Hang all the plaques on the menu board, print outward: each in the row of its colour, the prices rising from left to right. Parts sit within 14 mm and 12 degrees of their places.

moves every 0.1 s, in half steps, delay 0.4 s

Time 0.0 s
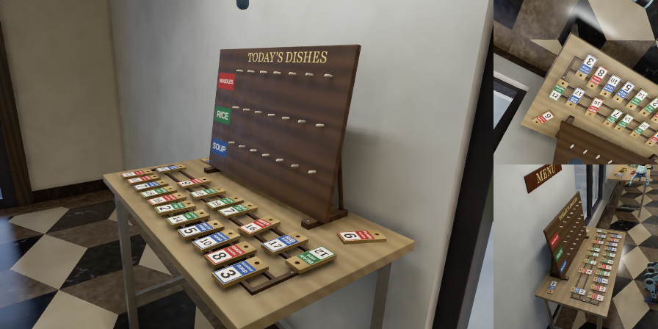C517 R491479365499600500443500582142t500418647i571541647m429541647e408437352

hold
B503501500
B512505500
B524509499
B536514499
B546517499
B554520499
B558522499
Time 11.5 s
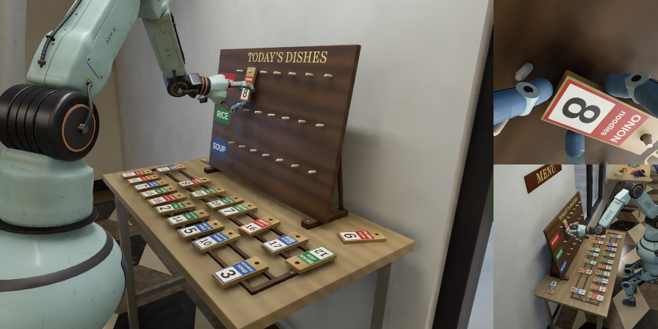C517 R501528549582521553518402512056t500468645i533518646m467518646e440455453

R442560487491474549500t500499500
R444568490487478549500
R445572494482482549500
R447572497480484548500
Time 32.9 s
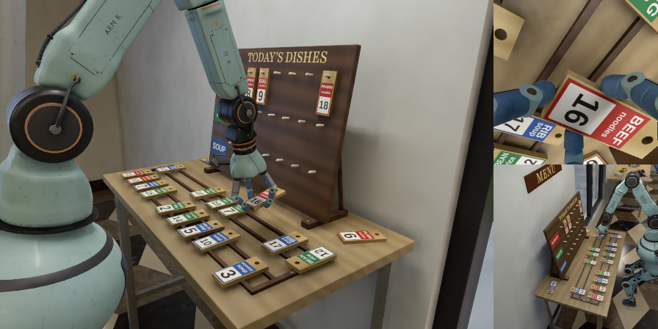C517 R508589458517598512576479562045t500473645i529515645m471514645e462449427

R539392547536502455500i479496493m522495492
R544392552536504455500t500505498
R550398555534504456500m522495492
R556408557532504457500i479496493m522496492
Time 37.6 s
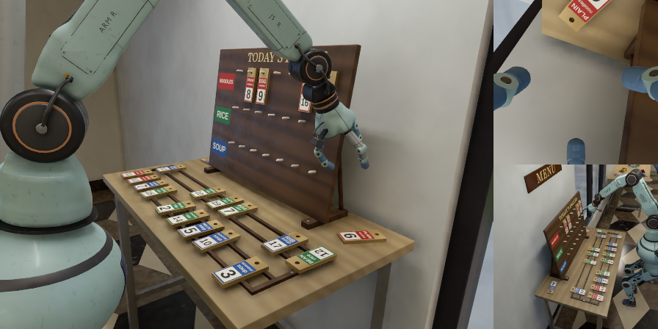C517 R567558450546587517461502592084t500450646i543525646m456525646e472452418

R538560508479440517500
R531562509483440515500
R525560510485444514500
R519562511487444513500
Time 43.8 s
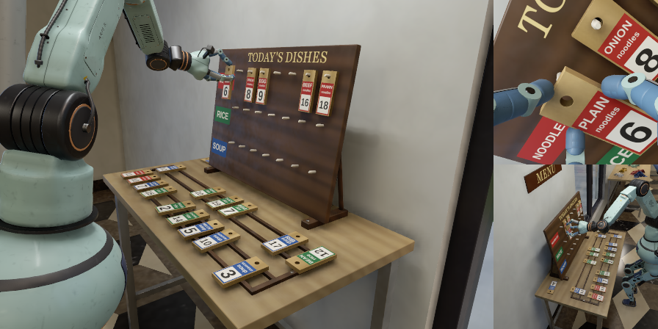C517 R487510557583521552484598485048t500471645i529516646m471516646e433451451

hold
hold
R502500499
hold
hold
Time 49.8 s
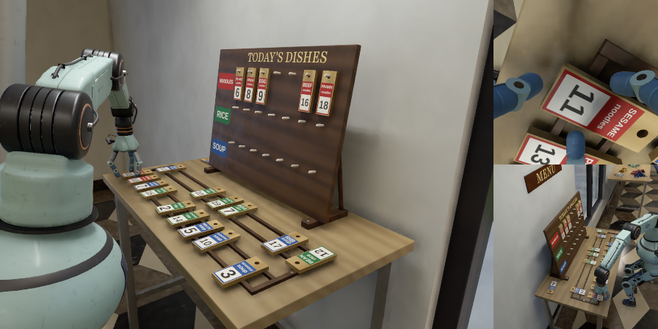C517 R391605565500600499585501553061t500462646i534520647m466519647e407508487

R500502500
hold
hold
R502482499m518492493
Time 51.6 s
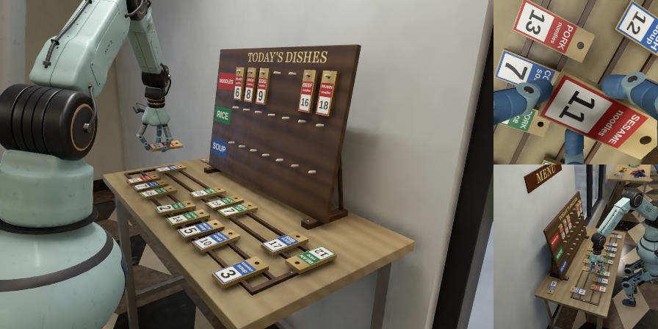C517 R426572548490598520585498552048t500470645i529515646m471515646e431463464

R598446455533508477500
R597448456530508471500
R597448458529508465500
R596452459527510460500
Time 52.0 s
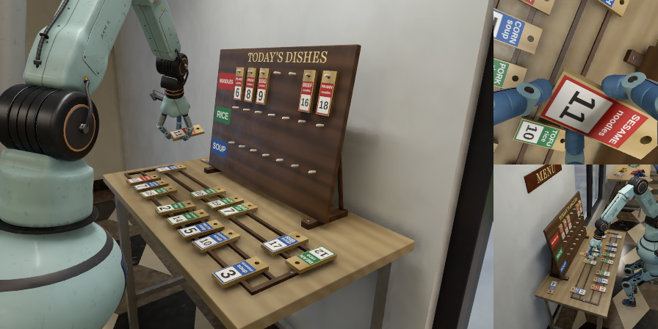C517 R447559539496591542587483546048t500470645i529516646m471515646e438449445

R598454460525512456500
R600458459518514451500
R596458463514516448500
R594460469508518445500
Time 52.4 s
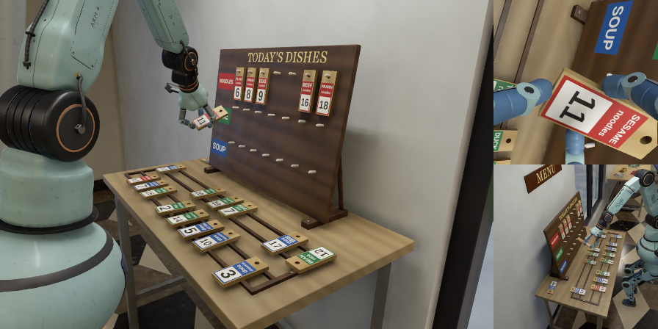C517 R468547530516577562583456534048t500470645i529516646m471515646e439441429

R592460474503520443500i480494493m520494493
R590466479498522443500
R587472486495524445500
R565482496494520456500
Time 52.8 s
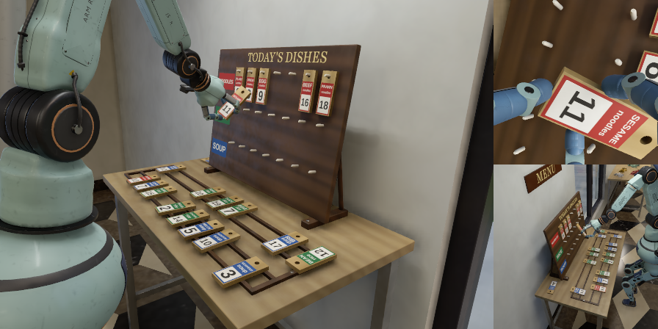C517 R490537521545556569564426519048t500470645i529516646m471515646e439439423

R540492504495512473500
R519498506497506486500
hold
hold
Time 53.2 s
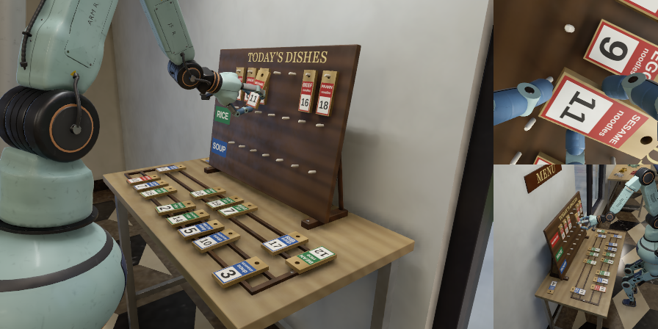C517 R510528516574532560531406512048t500471645i529516646m471516646e442441428

R499500503
hold
hold
R499500503
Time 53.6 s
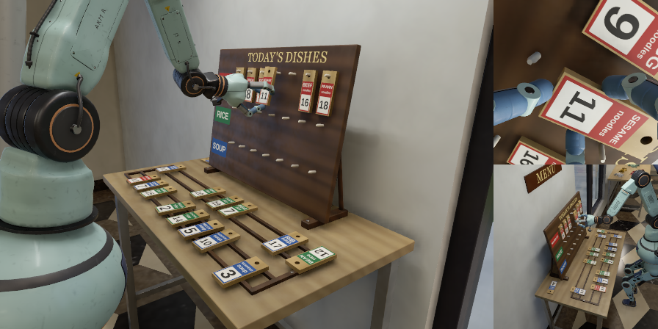C517 R516527516581523554519403514048t500471645i529516646m471516646e445444433

R497500504
hold
hold
hold
R509502504
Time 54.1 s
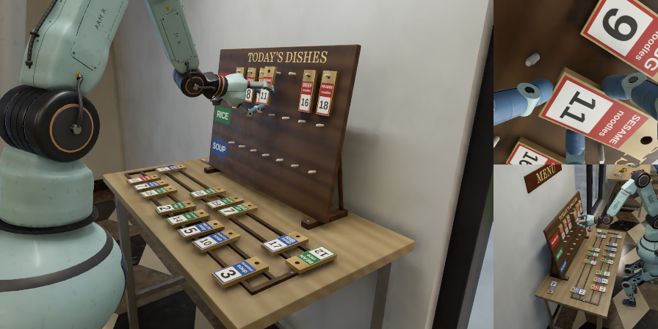C517 R516527516581523554519403513048t500471645i529516646m471516646e445444433

R516504510502500499500
R523506515t500509497i479494493m521494493
R523504515
R522504513
R518502513
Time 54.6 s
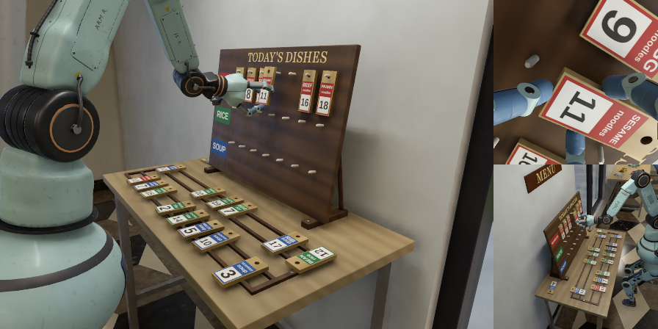C517 R516527517581523554519403513048t500471645i529516646m471516646e445444433

R511500508
hold
hold
hold
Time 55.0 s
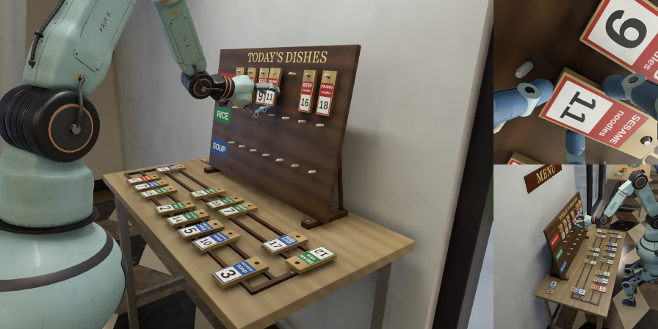C517 R521528520581523554519403513048t500471645i529516646m471516646e447447436

hold
Rt500504499i489497497m511497497
R497500499t500499500i499500500m501500500
R496500497t500498500i502501500m498501500
R494500496t500496500i503502500m497502500
R480498488501498502500t500488501i508505500m491505500
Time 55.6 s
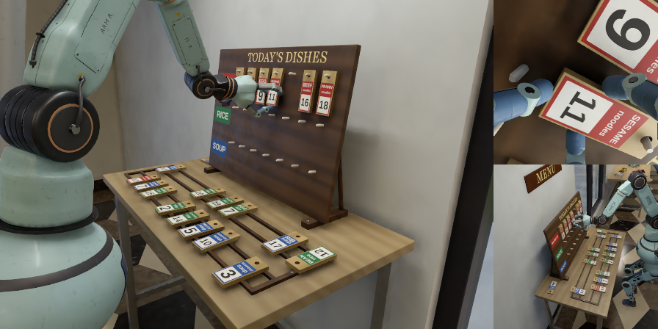C517 R522528521581523555519403513048t500471645i529516646m471516646e448447437

R462498474501496506500t500482501i514509500m485509500
R435510459503490523500i511507500m489507500
R412530450505482540500i506504500m494504500
R406546451502480548500
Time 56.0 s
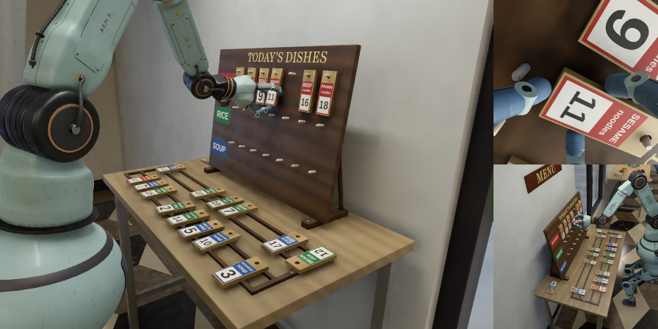C517 R521528520581523555519403513054t500467645i532518646m468518646e448447437

R408560455497482551500
R410568458492486551500
R411572462488490551500
R412576464482492549500
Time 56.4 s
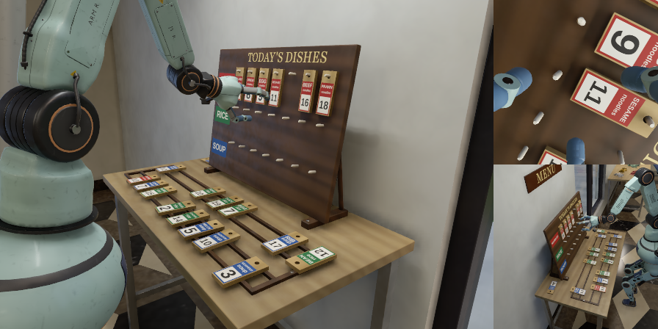C517 R505533512569536563537408513083t500451646i543525646m457525647e442441427

R413578465478494549500
R414582467472496547500
R417584468468496543500
R418586470463498539500
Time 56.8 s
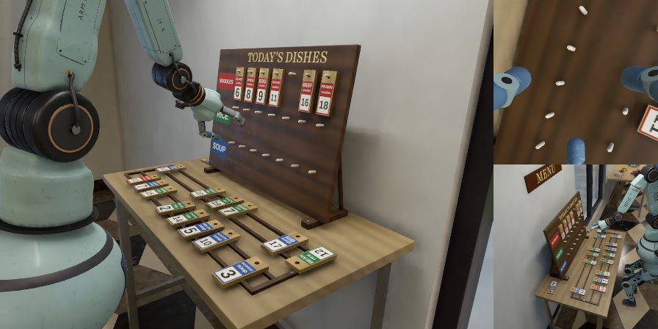C517 R488546504548559565563425521084t500451646i543525646m457525647e438437418

R419586473460498536500
R421584477458498528500
R425586480455498522500
R430586481453498513500
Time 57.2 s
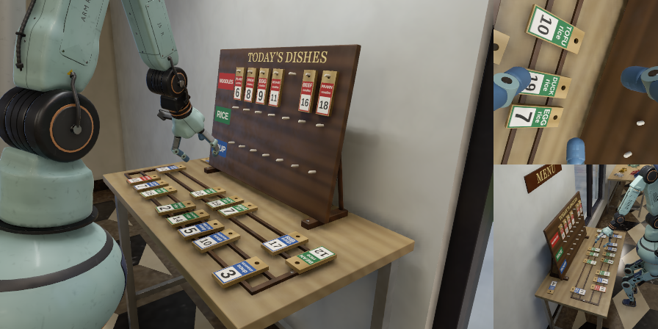C517 R466566495520584550584459535084t500451646i543525646m457525647e439438421

R441584485454496507500
R461568488466498504500
R481544494480500501500
R494520496
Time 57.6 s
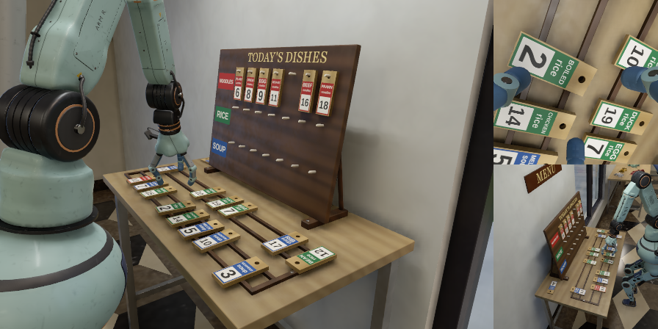C517 R450584489502598521589488545084t500451646i543525646m457525647e442444435

R497506499498500501500
hold
hold
R501518502t500506500i495497500m505497500
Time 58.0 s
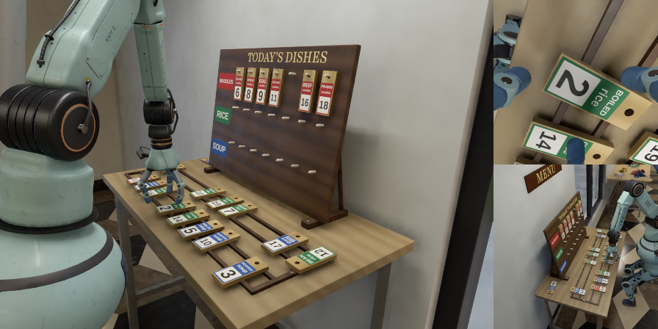C517 R443597486500600499588500547084t500451646i543525646m457525647e441454452

R500538500t500512500i490494500m510494500
R501540502t500512500i490494500m510494500
R500530500t500512500i490494500m510494500
R500520500t500507500i493496500m507496500
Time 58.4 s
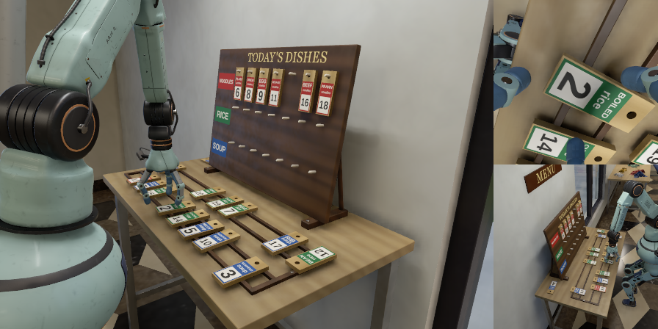C517 R443598486500600499588500547083t500451646i543525646m457525647e441455453

R502512499t500504499i494497499m506497499
Rt500509497i488493496m513493496
Rt500514496i481489493m519489493
Rt500514496i481490493m519490493
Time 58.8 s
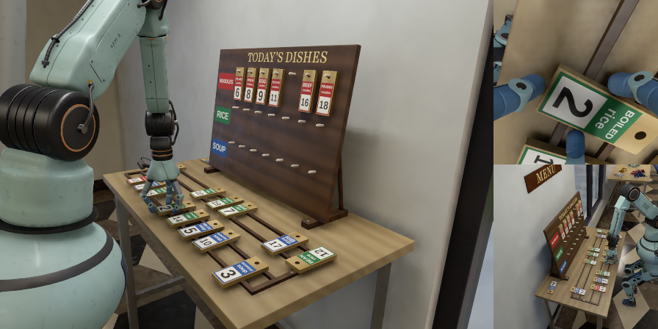C517 R443605487500600499588500547060t500463646i534519647m466519647e443460458

Ri481491493
Rt500509497i481493493m519492493
Rt500506498i480494493m520492493
Ri480495493
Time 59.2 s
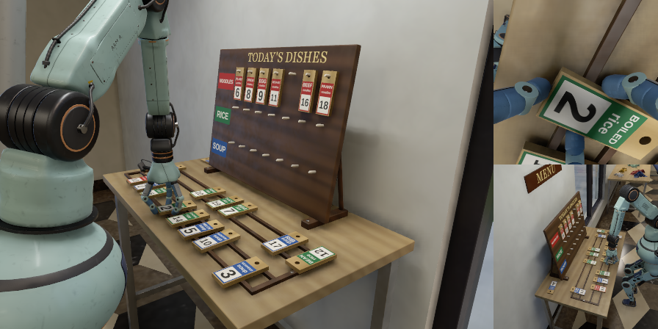C517 R443606486500600499588500547049t500470645i529515646m471515646e443462459

Rm520493493
R499500498i479496493
Rm521494493
hold
R499500498i478497493m520494493
hold
Ri479498493m520494493
R500486500503500501500t500505498
R502462504511502504500m520495493
R509440518523502502500t500504499i478497493m521495493
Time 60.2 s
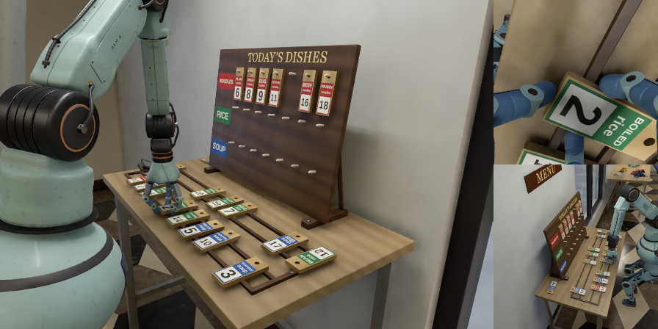C517 R443606486500600499588500547045t500474644i529514646m471515646e443461459

R522426543539500498500
R527426558549500495500t500503499
R528438560545500491500i479497493m521496493
R528452555536498487500t500502499i480497493
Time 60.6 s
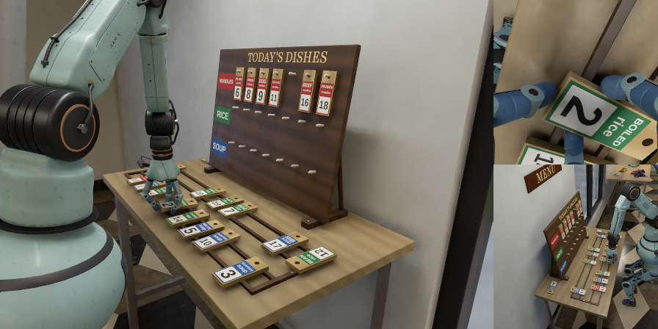C517 R443603487499600503588500547045t500475644i529515646m470515646e443458456

R529458557533498481500
R532456569534496474500i479497493m521497493
R540450583537496466500i478497492m522496492
R544450592534498456500m523496492
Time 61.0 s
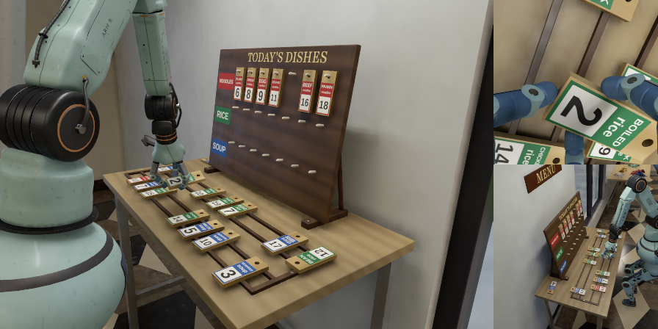C517 R448588498501594533588483544045t500474644i528516646m470515646e443449443

R545452594529500452500
R545456594525504447500t500502500i478497493m523497493
R546460596520508445500t500501500
R547464597514514444500i478498493
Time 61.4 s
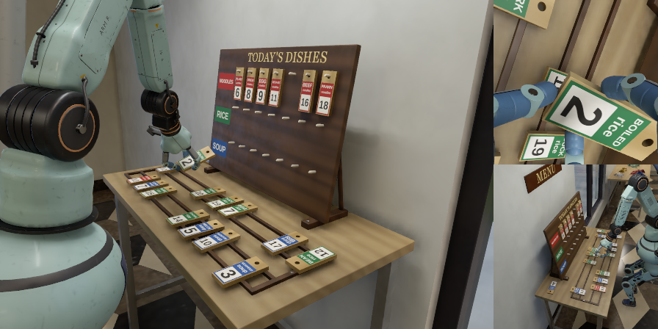C517 R455579511514584553583461540045t500474644i528516646m470515646e441448443

R547468593510518444500m523497492
R546474587505524448500t500500499i479498493m522498492
R546482578502526454500m522498493
R534492554502522468500
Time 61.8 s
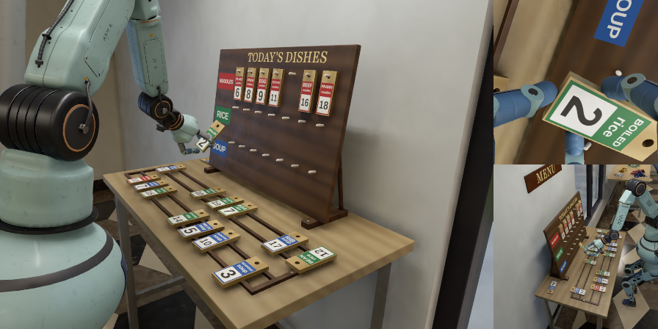C517 R466568532541561567562427528045t500474645i528516646m470516646e438454452

R521498532502516481500t500501500m523497492
R510500515500508491500t500507497i483491493m518490493
hold
Rt500507498m519491493
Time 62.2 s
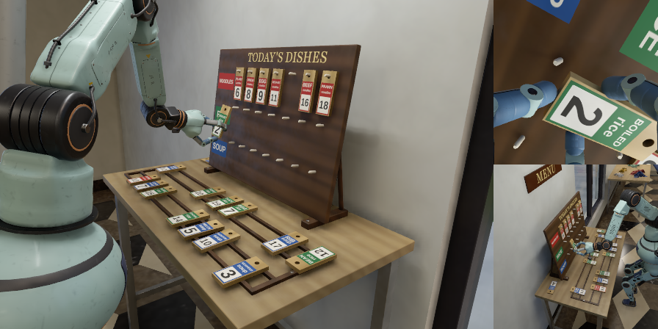C517 R479561553573534559530406517046t500474644i528516646m470516646e435467467

Ri482493494m519493494
Ri482494494m519494494
hold
R504500503
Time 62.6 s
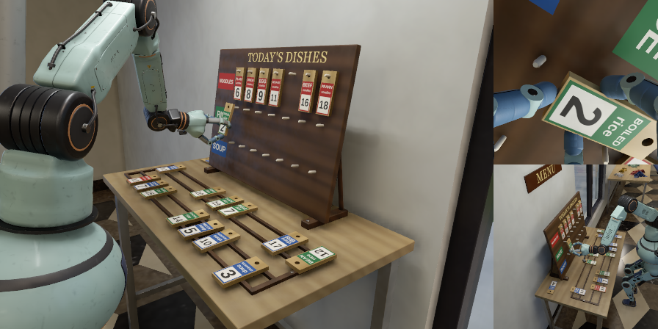C517 R482560557580527554522404515045t500474644i529514645m470514646e433473472

R513500509498500496500
R521502514
R524504517499498498500
R521502516
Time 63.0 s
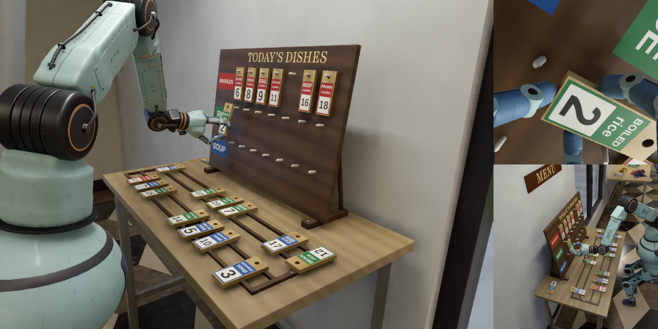C517 R482560557580527554522404515045t500474644i529514645m470514646e433473472

R518502513
R513502509i481495494m519495494
hold
Rt500507497i481496494
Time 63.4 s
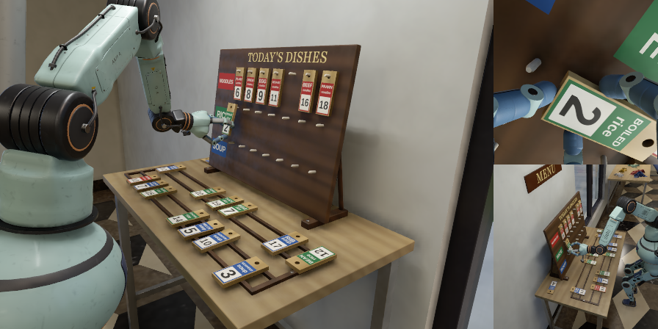C517 R485561559580526554521403516045t500474644i529514645m470514646e435476473

R500500500
hold
Rt500503499i490497498m510497498
R497500499t500500501i500499500m501500500
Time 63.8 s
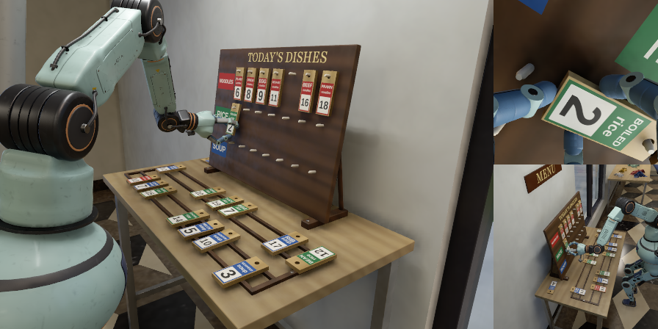C517 R489561562580526554521403516045t500474644i529514645m470514646e437477474

R496500497t500498500i502501500m498501500
R496500497t500496500i503502500m497502500
R489498492t500486501i508506500m492506500
R476496483t500479501i515511500m485510500
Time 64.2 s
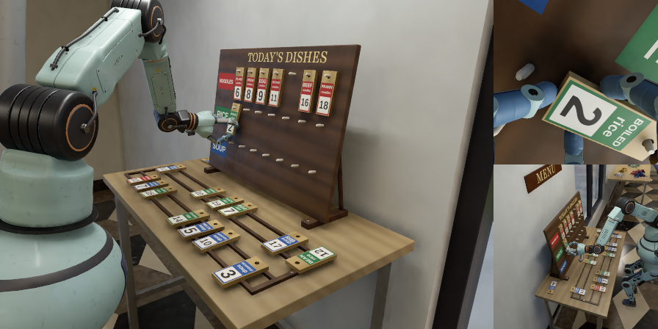C517 R489561562580526554521403516045t500474644i529515646m470515646e437477473

R459496476502492513500t500482501i511508500m490508500
R441498471504478534500t500489501
R427504472502470548500
R419512473501470555500
